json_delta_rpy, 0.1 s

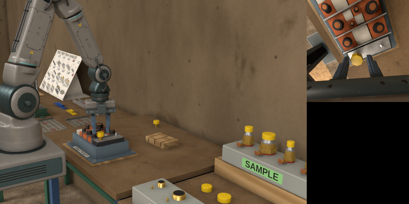R 373 28 113, 0 -1 -100, 95 -32 0, 40. Base. Camera -293 -1347 629, 53 81 -26, 84 -55 1

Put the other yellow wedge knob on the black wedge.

{"arm": {"position": {"x": 9.7, "y": 5.4, "z": 4.9}, "rotation": {"roll": -0.3, "pitch": 0.0, "yaw": 2.6}, "grip": 0.41}}
